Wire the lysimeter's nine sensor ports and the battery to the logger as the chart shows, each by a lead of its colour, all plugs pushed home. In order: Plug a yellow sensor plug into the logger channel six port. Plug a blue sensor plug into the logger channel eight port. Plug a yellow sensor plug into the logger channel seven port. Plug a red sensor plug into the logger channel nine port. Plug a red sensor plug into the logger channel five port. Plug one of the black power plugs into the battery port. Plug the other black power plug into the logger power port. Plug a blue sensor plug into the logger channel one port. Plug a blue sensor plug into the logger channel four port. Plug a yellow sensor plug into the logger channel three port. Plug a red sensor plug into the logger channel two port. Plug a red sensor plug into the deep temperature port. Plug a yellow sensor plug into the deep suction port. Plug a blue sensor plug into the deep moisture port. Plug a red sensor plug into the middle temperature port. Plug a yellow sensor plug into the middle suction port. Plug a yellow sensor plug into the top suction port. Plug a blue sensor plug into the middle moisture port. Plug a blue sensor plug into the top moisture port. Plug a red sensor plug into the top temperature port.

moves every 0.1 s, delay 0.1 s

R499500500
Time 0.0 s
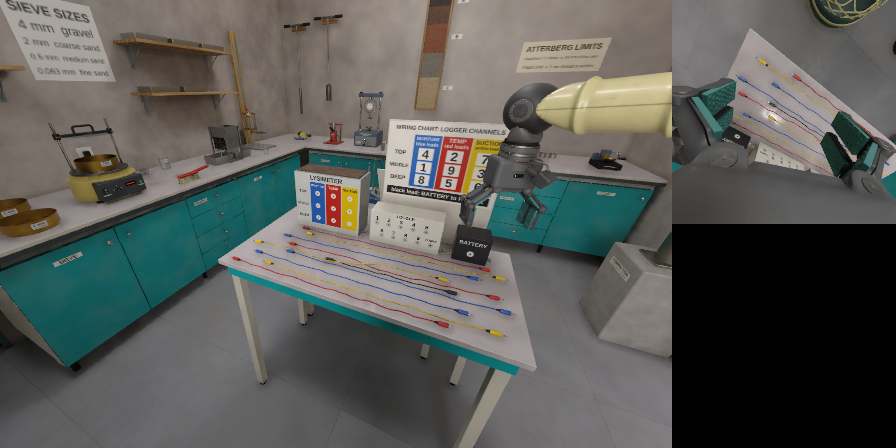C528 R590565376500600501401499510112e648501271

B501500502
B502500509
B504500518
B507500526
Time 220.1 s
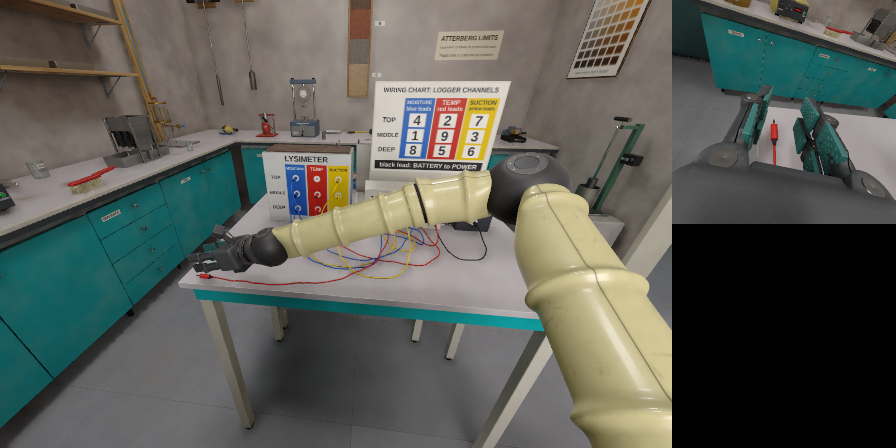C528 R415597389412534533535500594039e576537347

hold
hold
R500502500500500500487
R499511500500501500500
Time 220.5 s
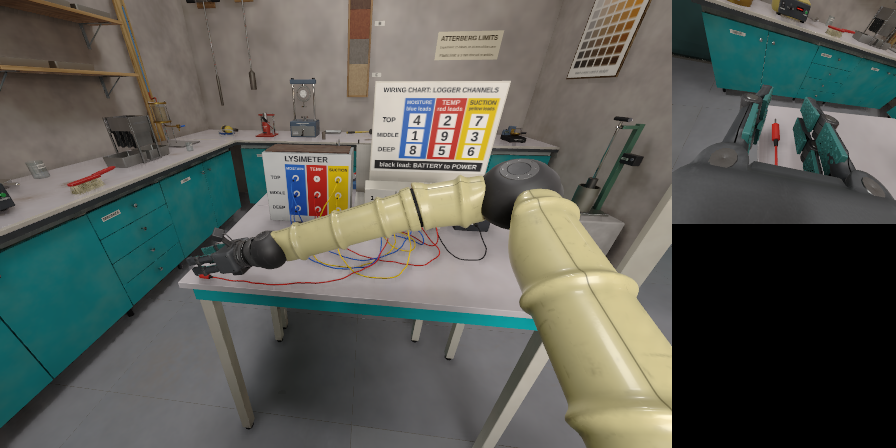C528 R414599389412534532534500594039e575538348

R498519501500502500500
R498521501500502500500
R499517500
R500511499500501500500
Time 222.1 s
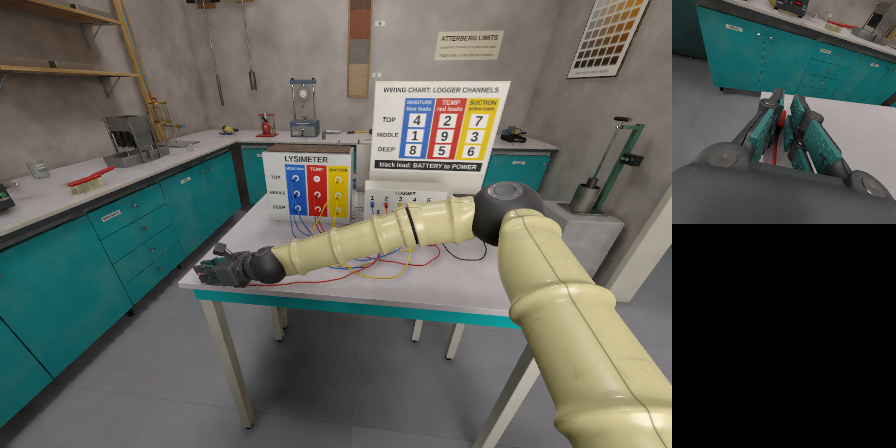C528 R414608389412534534536501593012e575549351

hold
R500486500
R501468499500502500500e496463489
R504451500500508500500e494443481
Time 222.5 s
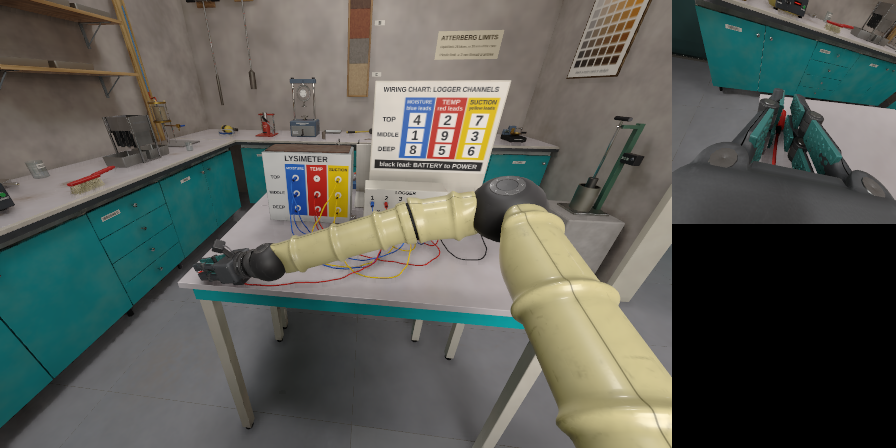C529 R414604389412534534537500593012e575546350

R509444505500514499500e493435474
R521449517500519499500e496438471
R532458528500523499500
R540468536500525500500
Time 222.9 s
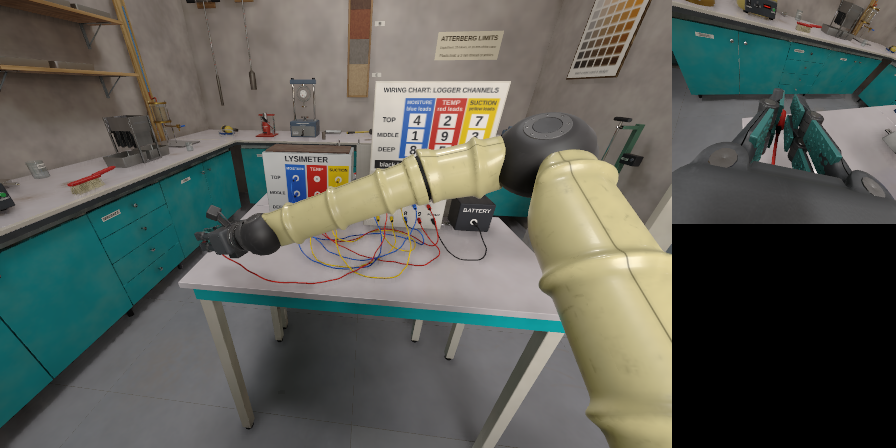C528 R420582394422534553556500583012e574521341

R544475540500527500500
R546479542500529499500
R546479542500530499500
R546479541500529499500e483473481
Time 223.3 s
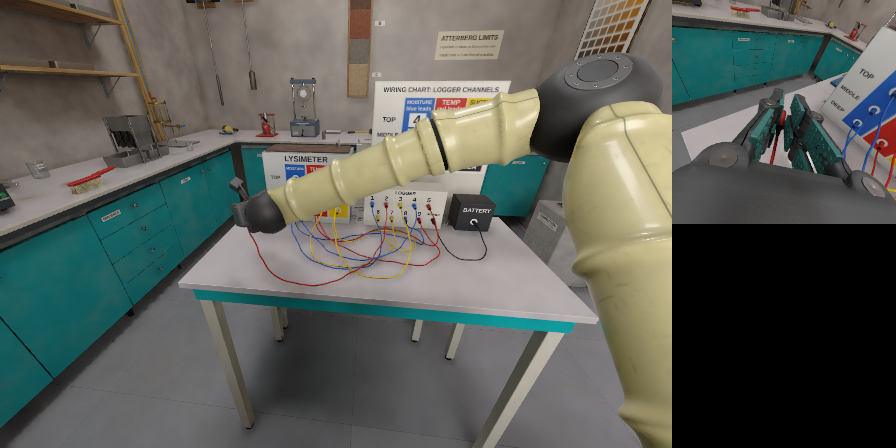C528 R439571411449535578584501555012e573506331

R546479541500529499500
R546479540500528499500
R546482540500526499500
R546489540500523499500
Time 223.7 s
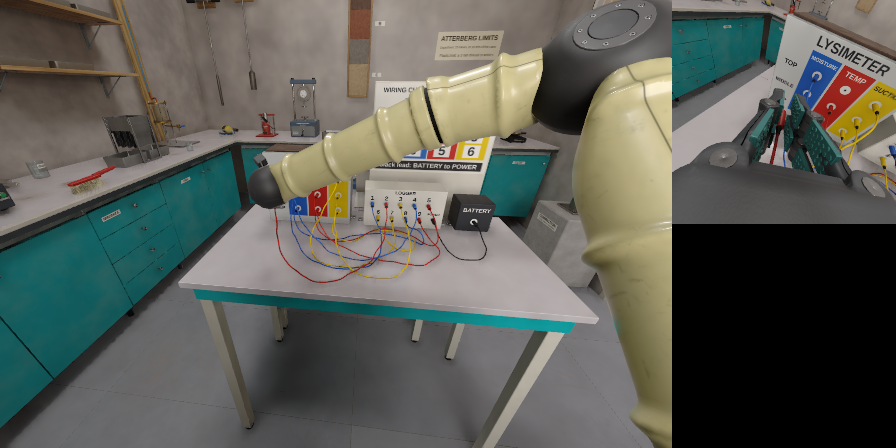C528 R459562428484535592599501517012e568497325

R546498539500520499500
R541506534501514500500
R533511527501507500500
R520511519
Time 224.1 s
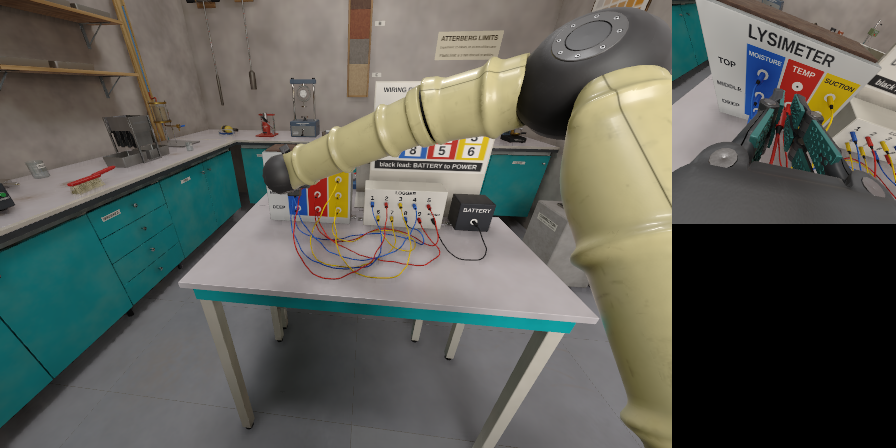C528 R477562443507535593600501493012e565498326

R508509512500501500500
R501505506
hold
R500500500
